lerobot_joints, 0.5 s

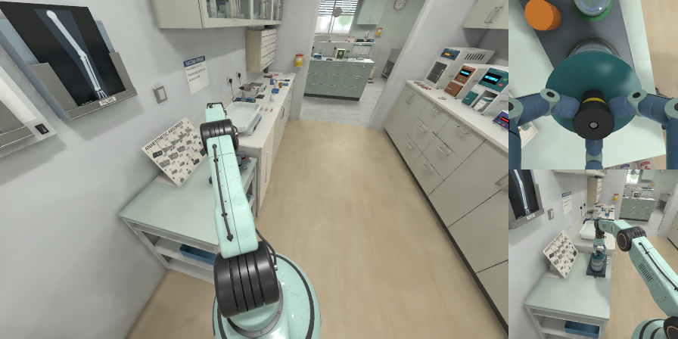R joints 76 61 42 5 76 168, 168 -667 203, 0 1 -100, -42 91 1, 30, tips 0 -23 132, 20 12 132, -19 12 133. Torso joints 314. Base. Head -89 41. Camera -30 126 774, 1 -75 -66, -100 -2 0
{"j1.pos": 75.8, "j2.pos": 60.8, "j3.pos": 42.5, "j4.pos": 5.0, "j5.pos": 76.0, "j6.pos": 168.0, "grip.pos": 21, "thumb_x.pos": 0.0, "thumb_y.pos": -22.9, "thumb_z.pos": 131.6, "index_x.pos": 20.0, "index_y.pos": 12.3, "index_z.pos": 132.2, "middle_x.pos": -18.9, "middle_y.pos": 11.9, "middle_z.pos": 132.6, "t1.pos": 313.7, "forward.pos": 0.0, "left.pos": 0.0, "turn_left.pos": 0.0, "pan.pos": -89.1, "tilt.pos": 41.0}

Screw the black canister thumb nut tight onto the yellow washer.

{"j1.pos": 75.8, "j2.pos": 61.0, "j3.pos": 42.1, "j4.pos": 4.9, "j5.pos": 76.2, "j6.pos": 167.9, "grip.pos": 31, "thumb_x.pos": 0.0, "thumb_y.pos": -29.4, "thumb_z.pos": 132.5, "index_x.pos": 25.9, "index_y.pos": 15.1, "index_z.pos": 132.5, "middle_x.pos": -25.9, "middle_y.pos": 14.8, "middle_z.pos": 132.8, "t1.pos": 313.7, "forward.pos": 0.0, "left.pos": 0.0, "turn_left.pos": 0.0, "pan.pos": -89.0, "tilt.pos": 41.0}
